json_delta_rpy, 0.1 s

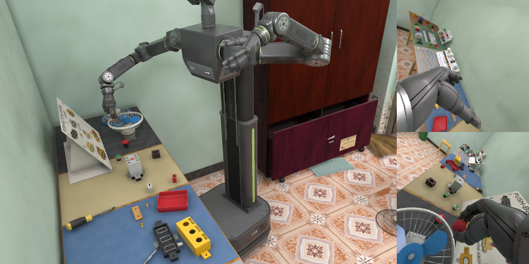R 460 -354 174, -1 0 -100, 50 87 0, 22, tips 12 22 104, 20 56 105, 5 55 105, -8 36 47, -18 35 43. L 360 438 613, 73 -65 -22, -57 -75 35, 81, tips 13 10 103, 18 -89 104, 3 -89 105, -11 -90 102, -24 -88 86. Base. Camera 999 1155 891, -50 -71 -49, -78 62 -9

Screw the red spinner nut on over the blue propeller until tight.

{"right": {"position": {"x": -0.8, "y": -0.5, "z": 0.3}, "grip": 0.08}, "left": {"position": {"x": -1.3, "y": -0.7, "z": 0.6}}, "base": {"forward": -15.7, "left": -9.5, "turn_left": 0.0}}
